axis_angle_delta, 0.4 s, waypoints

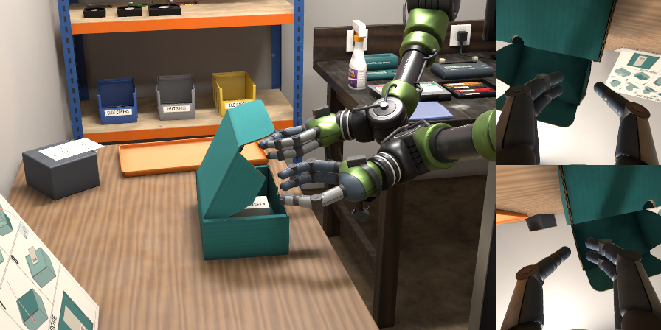R 381 -124 113, 96 24 -17, -22 97 10, 22, tips 0 -20 145, 12 19 146, -12 19 147. L 371 83 115, 98 -12 -16, 11 99 -10, 46, tips 0 32 146, 12 -31 147, -12 -31 147. Base. Camera 513 1135 596, -6 -92 -38, -100 8 -2

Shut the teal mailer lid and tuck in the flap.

right position: -0.3 -1.7 1.1; rotation: -0.49 0.83 0.25 32.5; gripper: 2.2; thumb: 0.0 0.0 0.0; index: 0.0 -0.1 0.0; middle: 0.0 0.0 0.0
left position: -2.8 -3.5 5.1; rotation: 0.52 0.84 -0.17 30.4; gripper: 4.7; thumb: 0.0 0.0 0.0; index: 0.0 0.0 0.0; middle: 0.0 0.0 0.0
base: 0.0 0.0 0.0
